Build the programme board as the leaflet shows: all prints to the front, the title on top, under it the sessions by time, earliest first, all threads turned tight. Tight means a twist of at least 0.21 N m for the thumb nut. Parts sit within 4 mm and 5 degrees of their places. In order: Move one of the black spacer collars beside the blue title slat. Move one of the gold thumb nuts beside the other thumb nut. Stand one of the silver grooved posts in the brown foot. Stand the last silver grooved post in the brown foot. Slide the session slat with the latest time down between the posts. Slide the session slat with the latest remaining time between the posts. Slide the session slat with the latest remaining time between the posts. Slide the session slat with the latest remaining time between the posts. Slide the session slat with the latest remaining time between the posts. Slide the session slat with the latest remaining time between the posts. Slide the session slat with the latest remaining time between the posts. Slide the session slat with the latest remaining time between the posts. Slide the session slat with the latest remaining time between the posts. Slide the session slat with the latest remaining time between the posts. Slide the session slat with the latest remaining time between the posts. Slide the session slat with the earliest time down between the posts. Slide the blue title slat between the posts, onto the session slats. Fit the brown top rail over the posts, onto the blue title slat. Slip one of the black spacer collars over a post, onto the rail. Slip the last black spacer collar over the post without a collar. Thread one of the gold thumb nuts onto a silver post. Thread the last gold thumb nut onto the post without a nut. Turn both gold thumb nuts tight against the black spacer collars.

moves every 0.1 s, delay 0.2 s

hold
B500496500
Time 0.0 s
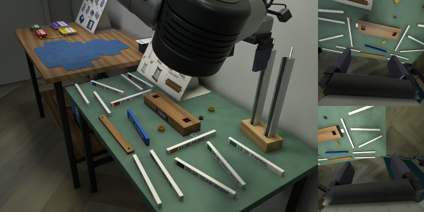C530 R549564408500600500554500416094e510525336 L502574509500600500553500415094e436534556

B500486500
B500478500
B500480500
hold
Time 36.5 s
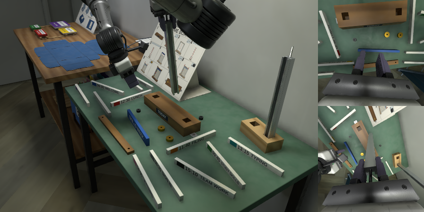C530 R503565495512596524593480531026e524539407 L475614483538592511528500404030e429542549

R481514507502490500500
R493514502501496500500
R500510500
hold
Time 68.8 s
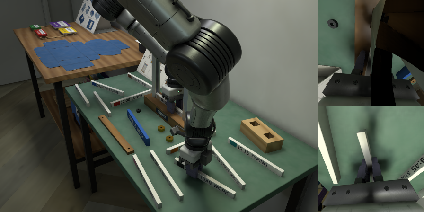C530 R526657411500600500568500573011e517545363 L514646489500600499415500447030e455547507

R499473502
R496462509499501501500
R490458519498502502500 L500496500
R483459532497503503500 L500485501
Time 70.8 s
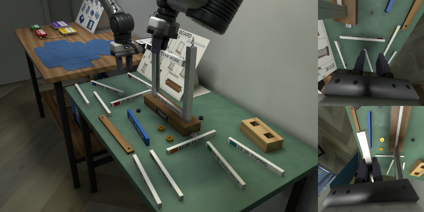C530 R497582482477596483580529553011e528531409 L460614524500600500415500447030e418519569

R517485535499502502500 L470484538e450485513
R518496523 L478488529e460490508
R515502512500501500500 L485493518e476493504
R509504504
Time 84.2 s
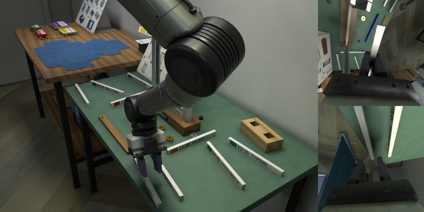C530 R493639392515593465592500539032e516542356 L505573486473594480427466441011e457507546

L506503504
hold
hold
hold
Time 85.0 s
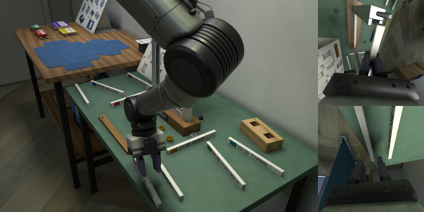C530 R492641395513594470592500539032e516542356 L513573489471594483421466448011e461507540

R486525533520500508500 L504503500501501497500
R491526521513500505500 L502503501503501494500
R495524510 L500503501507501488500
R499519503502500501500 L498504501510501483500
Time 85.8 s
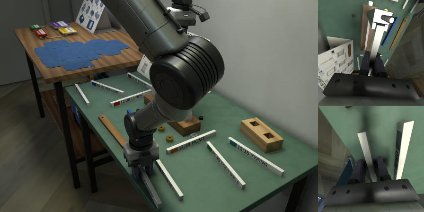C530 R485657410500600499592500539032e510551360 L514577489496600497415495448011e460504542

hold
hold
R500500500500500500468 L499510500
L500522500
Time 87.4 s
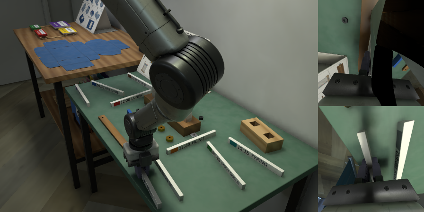C530 R485657410500600499592500539011e510551360 L514632489500600500415500447011e457536521

L500507500500500500500
hold
hold
hold
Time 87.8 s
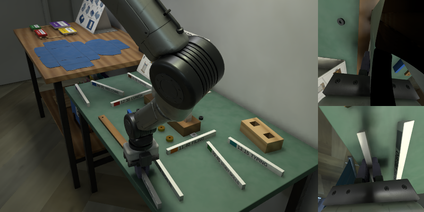C530 R485657410500600499592500539011e510551360 L514636489500600500415500447011e457539518

L500501500500500500519
hold
hold
L500500500
hold
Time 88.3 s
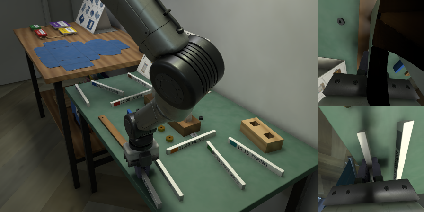C530 R485657410500600499592500539011e510551360 L514636489500600500415500447025e457539518

hold
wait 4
R500493500
R500481500
R501468505e513484493 L500494500
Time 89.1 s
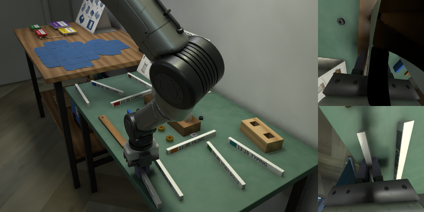C530 R485657410500600499592500539011e510551360 L514636489500600500415500447030e457539518

R503458515500500502500 L500483500
R505454529499499503500 L493475496
R507455542498498504500 L479474487
R507457549497498505500 L462479483
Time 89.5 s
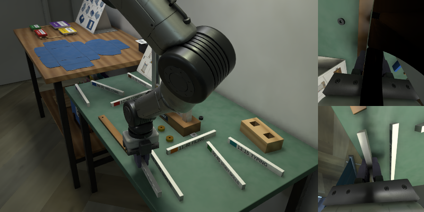C530 R486642414498600499592502540011e517543359 L514631489500600500415500447030e457535523

R507457551497498506500 L449485486e489489530
R508457552497497506500 L446488501e484489535
R507457551497497506500 L452488524e476487543
R507458551497498505500 L458488543e471484547
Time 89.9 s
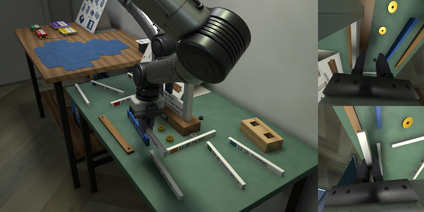C530 R488626431493600496591508542011e522540368 L500624483500600500415500447030e455531533

R508457552498498505500 L461487550e466481547
R508457551498498505500 L462487550e463480545
R508457550497498505500 L462487550e461479541
R507457550497498505500 L462488550e459478538
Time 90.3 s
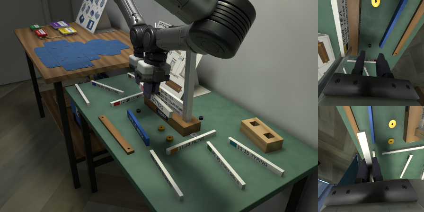C530 R491608453485599491588517544011e529535386 L481618497501600500415500447030e443525551

R507457550497497505500 L463487550
R508457550497497505500 L463487549e446484532
R508457550497498505500 L462487549e442486527
R510462549498498504500 L463488548
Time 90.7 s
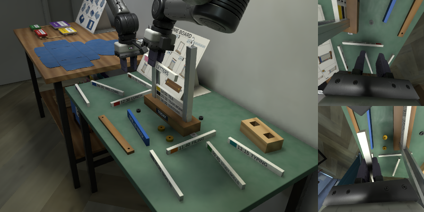C530 R494587476478596486584527547011e531526409 L463612520500600500415500447030e419514571

R516471545498498503500 L467489545e446484517
R520484535498499503500 L472491537e451490511
R520496523 L478493526
R515503512 L488496515
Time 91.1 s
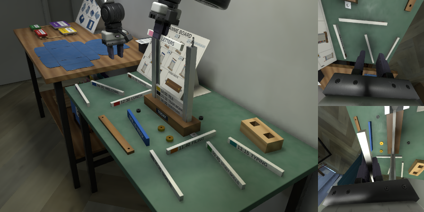C530 R499573494473595482581533548011e529520423 L450607538500600500415500447030e401509577

R509503504
hold
L500500500
hold
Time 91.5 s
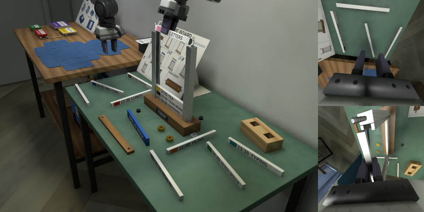C530 R505573501471594481581535548011e527519429 L444605545500600500415500447030e391506579

hold
hold
R501502502
R502504505
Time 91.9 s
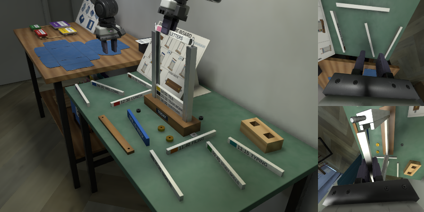C530 R505573501471594481581534548011e527519429 L444605545500600500415500447030e391506579

R502504506
R502504506500499499500
R502503504502499497500
R502503502504499494500
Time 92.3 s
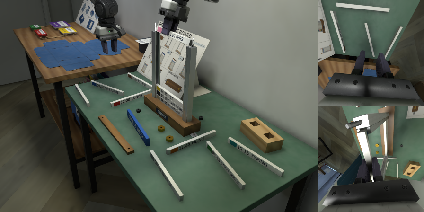C530 R506574503472594481581534548011e525519431 L444605545500600500415500447030e391506579

R502503499507499488500
R500504498511499484500e509494487
R499505497511499483500
R499506498509500486500
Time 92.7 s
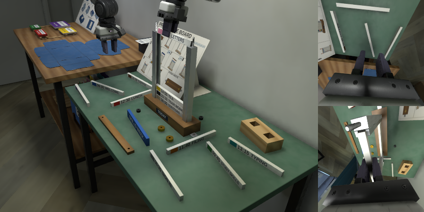C530 R506576503487599491584516552011e527518428 L444605545500600500415500447030e391506579

R499504499506500492500
hold
hold
hold
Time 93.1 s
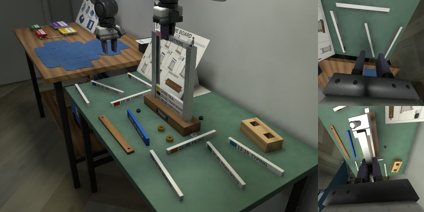C530 R505577503500600500585500553011e529517426 L444605545500600500415500447030e391506579

R500512500499500500500
R500526500
R500541500
R500549500
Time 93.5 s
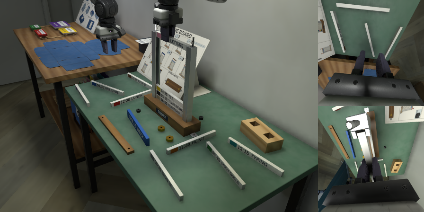C530 R506581503500600499585500553011e528518426 L444605545500600500415500447030e391506579

R500554499
R500554500e483524506
R500555500e481523509
R500554500
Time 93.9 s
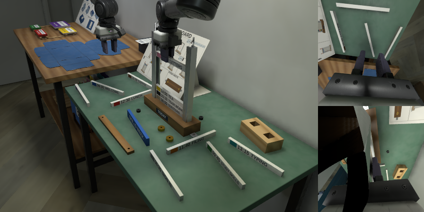C530 R506602503500600499585501553011e523528427 L444605545500600500415500447030e391506579

R500550500500500499500
R500543500
R500531500
R501519500
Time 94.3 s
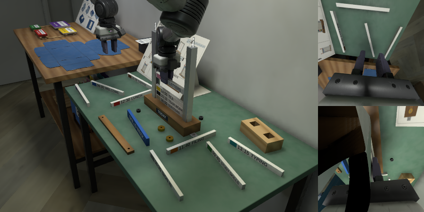C530 R506624503500600499585500553011e514538431 L444605545500600500415500447030e391506579

R501508500
hold
R500501499
hold
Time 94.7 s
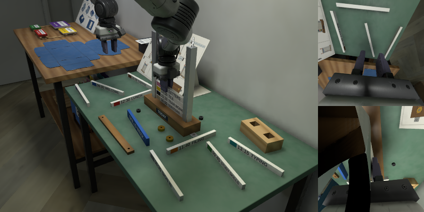C530 R506630503501600499585500553011e508543433 L444605545500600500415500447030e391506579

R500501499499501500521
hold
hold
hold
hold
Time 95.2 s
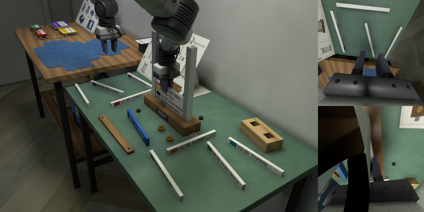C530 R506631503500600499585500553016e508543433 L444605545500600500415500447030e391506579

hold
R500498500
R500489500
R498479499
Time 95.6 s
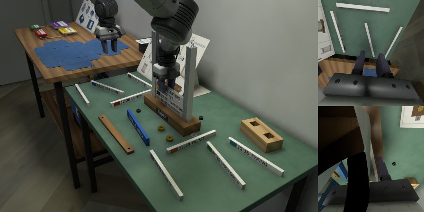C530 R506631503501600499585500553032e508543433 L444605545500600500415500447030e391506579

R487474492
R473475483e520491481
R465483469e518495476
R468491458498499499500
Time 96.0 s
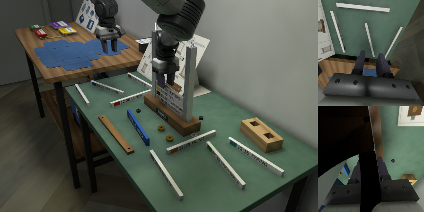C530 R504623501501600499585500553032e513540430 L444605545500600500415500447030e391506579

R488497449497499499500
R510499444496499498500
R527500442495499498500
R531500443495499498500e520486456
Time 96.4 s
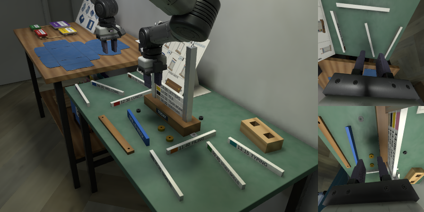C530 R493618485502600497585500553032e520539417 L443605545500600500415500447030e391506579

R531501445495499498500e517485458
R533500447495499497500e514484459
R537501449495499497500e511484461
R541501452495499497500
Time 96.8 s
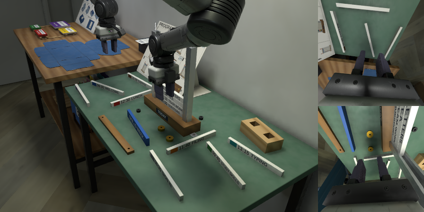C530 R505618462506599491584500555032e529534399 L444605545500600500415500447030e391506579

R547502457495499497500
R550503463495499497500
R554503469495499497500
R557503474495499497500
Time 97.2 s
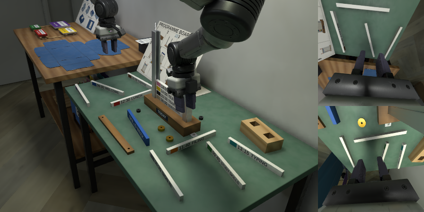C530 R523619442511598484583500556032e533527383 L444605545500600500415500447030e391506579

R559504480495499497500e504491500
R560505483496499497500e504494507
R561504486496499496500
R560504485495499496500
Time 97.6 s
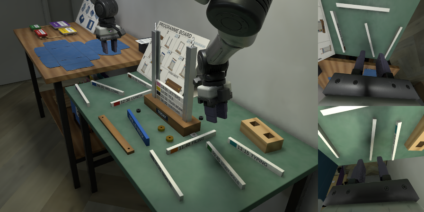C530 R547620430515596477582501557032e534523379 L444605545500600500415500447030e391506579

R557504486496499497500
R551504487497499497500
R538503490497499497500
R525502494
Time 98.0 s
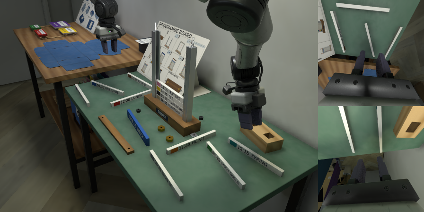C530 R572622424519594472581501558032e535524384 L444605545500600500415500447030e391506579

R512502499
R504501500
hold
hold
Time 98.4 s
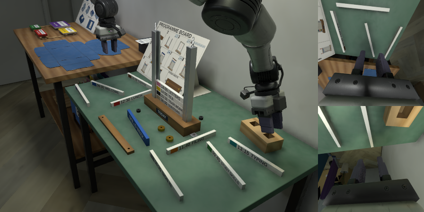C530 R584623422522593470581500559032e533526389 L444605545500600500415500447030e391506579

L500501500
R500505500e501504501 L500505500e500505500
R500513500e501512501 L500513500e500513500
R499521500e500520501 L500521500e500521500
